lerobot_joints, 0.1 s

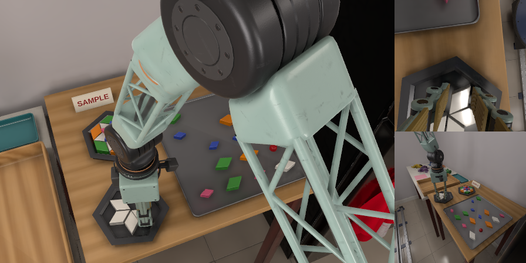R joints -21 38 119 0 23 126, 647 236 42, 0 0 -100, -96 26 0, 40. Torso joints 149. Camera 184 319 1026, 53 -25 -81, -38 -92 4
{"j1.pos": -20.8, "j2.pos": 38.5, "j3.pos": 119.0, "j4.pos": 0.4, "j5.pos": 22.8, "j6.pos": 125.7, "grip.pos": 23, "t1.pos": 148.9}

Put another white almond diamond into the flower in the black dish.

{"j1.pos": -20.8, "j2.pos": 38.1, "j3.pos": 118.9, "j4.pos": 0.4, "j5.pos": 23.3, "j6.pos": 125.7, "grip.pos": 23, "t1.pos": 148.9}
